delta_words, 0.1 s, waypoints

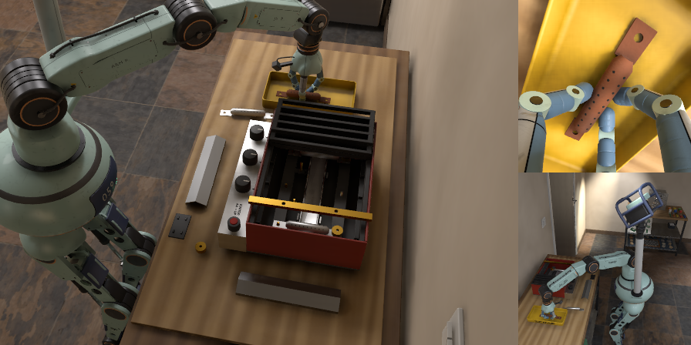R 130 1084 1187, -1 100 -6, 20 6 98, 21, tips 0 -22 147, 13 10 145, -13 11 144. Base. Camera 1954, 0 77 63, 100 0 0

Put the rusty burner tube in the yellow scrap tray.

R down 1 tipaway 0 open 1t500499500i501500500m499500500 B500500500
